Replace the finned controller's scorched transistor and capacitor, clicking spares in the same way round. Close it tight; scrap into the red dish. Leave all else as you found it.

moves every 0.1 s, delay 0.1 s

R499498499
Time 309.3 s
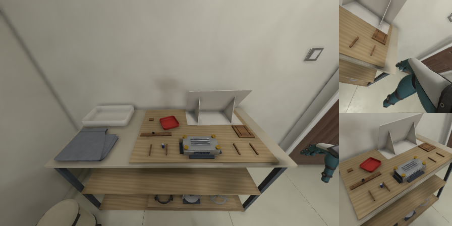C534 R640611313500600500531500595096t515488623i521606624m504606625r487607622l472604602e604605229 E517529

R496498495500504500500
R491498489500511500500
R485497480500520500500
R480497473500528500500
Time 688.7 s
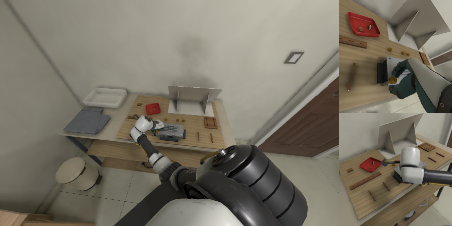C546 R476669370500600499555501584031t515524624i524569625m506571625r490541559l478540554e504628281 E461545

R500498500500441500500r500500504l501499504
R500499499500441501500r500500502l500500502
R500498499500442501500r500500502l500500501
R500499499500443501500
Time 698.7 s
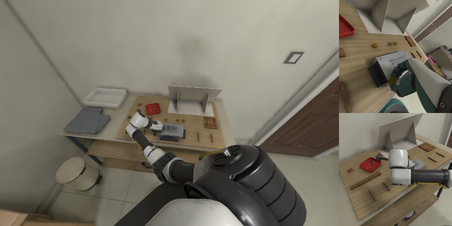C545 R476670370500600500594500533015t514531624i525562625m506561624r490543556l478542551e494620293 E461545

Rt506523491i497486495m500492496
Rt506521493i497487496m500493497
Rt505520493
R500497500500499500500t503511497i498493498m500496499
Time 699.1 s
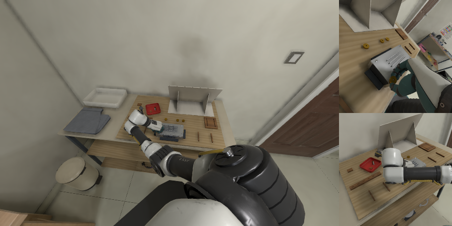C546 R476669370501600500598499518015t515531624i524562626m506560624r490543556l478542551e492617296 E461545

R500498500500497500500t500501500i500499500m500499500
R500498500500486500500t500498500i501502500m500502500
R499498499500466501500t500497500i501504500m500504500
R499499498500450501500t500494500i500507500m500507500r500499502l500499501
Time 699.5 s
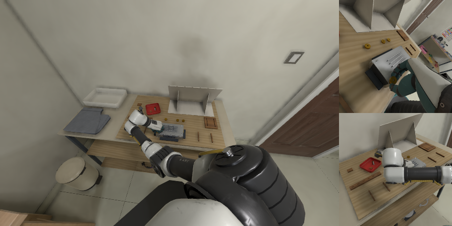C546 R476669370501600500597499526019t514529624i524563626m506562625r490543556l478542551e492618295 E461545

R500499497500442500500i500506499m500508500r500498504l500499504
R501498497500441500500t500497500m501506500r500497505l500499503
R501498498501441500500i500501500m501502500r500499506l501499505
R501498499501441500500
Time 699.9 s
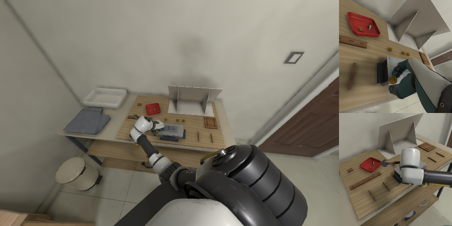C546 R476669370500600499555501584031t514524624i524570625m506570625r490541559l478541554e503628281 E461545

R500499499501441500500r500501503l500500503
R500499499500441500500r500500502l500500502
R500499499500442501500
R500498500499443501500r500499501
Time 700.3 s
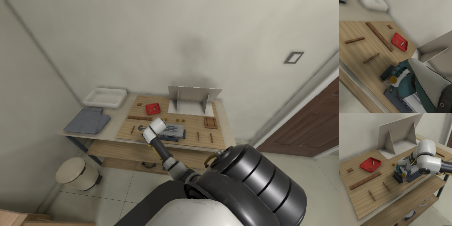C546 R476669370501600500477500597032t514524624i524570626m507570625r490541564l478540558e520633278 E461545

R500499499499443501500r500499501l500500501
R499498500499444501500
R499499499499442501500
R499498500499441500500l501499501
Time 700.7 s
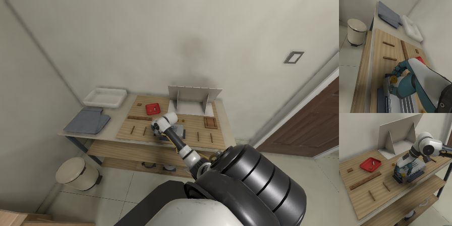C546 R476669370501600501415501553032t514524624i524570626m507570625r490540566l478540559e535630290 E461545

R500498500498441500500
R499497500498441501500
R499497500498442501500
R499497499498448500500
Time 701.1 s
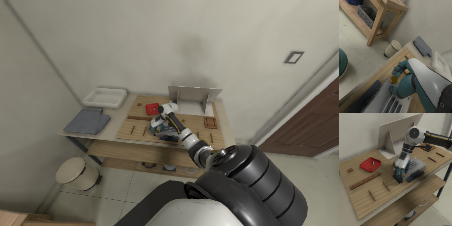C546 R476670370501600501403501475032t514524624i524570626m507570625r491540566l479539560e531621307 E461545

R499497498498467500500
R499497497499486500500
hold
hold
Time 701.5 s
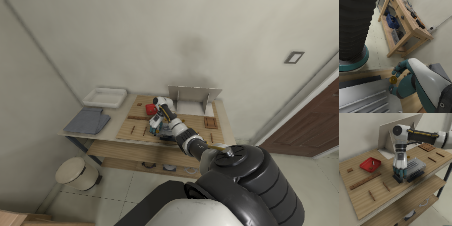C546 R476670370500600500426500433032t514524624i524570626m507570625r491540566l479539560e519613315 E461545

hold
hold
hold
R499498498
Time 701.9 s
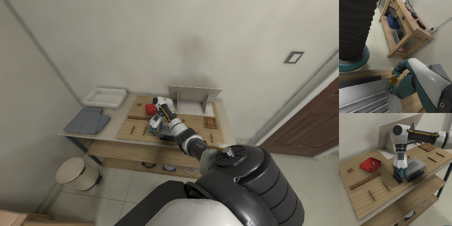C546 R476669370500600500426500432032t514524624i524570626m507570625r491540566l479539560e518613316 E461545

hold
hold
hold
R500499498500501500500t501504500i500494499m500496500
R501499498500503500500
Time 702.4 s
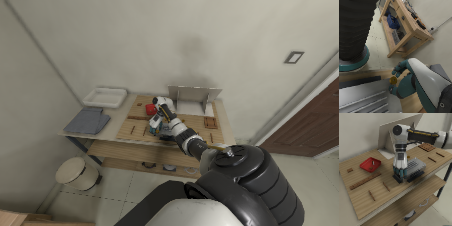C546 R476669370500600500426500432031t514524624i524570626m507570625r491540566l479539560e518613316 E461545

R501499499500504500500t500504500i500494500m500496500
R500498499500504500500t500503500i500496500m500496500
R500498499500507500500t500503500i500496500m500496500
R500498498500513500500t500503500m500496500
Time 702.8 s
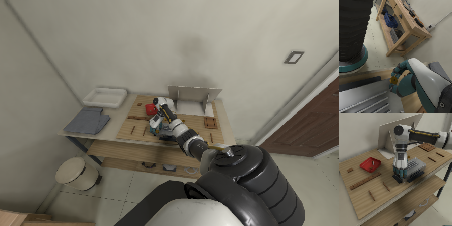C546 R476669370500600500423500436020t515528624i524563625m507564625r491540566l479539560e519614315 E461545

R501499498500529500500t500505499i499498499m500498499l500500499
R501499498500545500500t502516495i498493497m499493496r500501498l500500498
R501499498500555500500t504527490i497487496m499487494r500500497l500500497
R500498498501557500500t505531486i497484494m499484492l501500497
